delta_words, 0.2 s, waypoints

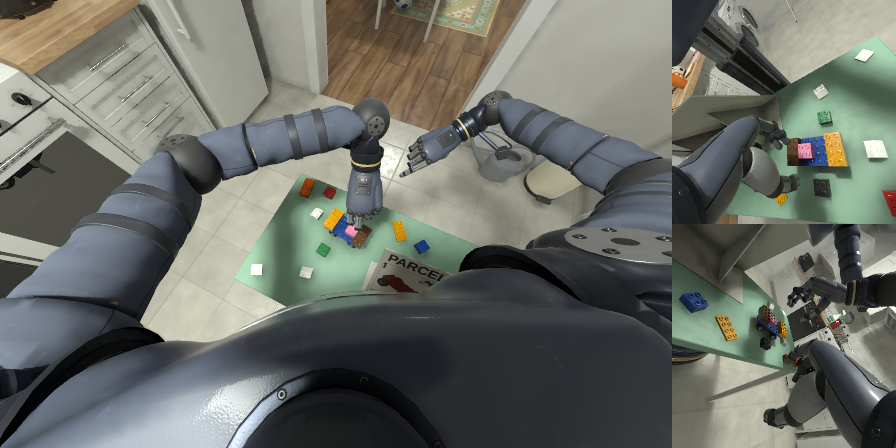R 227 541 401, -36 93 11, -78 -23 -58, 52, tips 15 1 124, 15 92 125, 6 44 74, -10 40 66, -21 39 60. L 52 509 251, 9 99 14, 11 -15 98, 46, tips 15 -16 125, 24 -77 125, 7 -78 125, -10 -40 66, -21 -39 60. Base. Head -13 67. Camera 654, 0 92 38, 100 0 0

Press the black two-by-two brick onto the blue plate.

R right 0 close 1t500500500i500499500m501500500r500500500l500500500 L right 4 up 4 away 6 ccw 9 tipright 2 open 1t500500500i500501500m500500500l500500500 B500500501 E501498
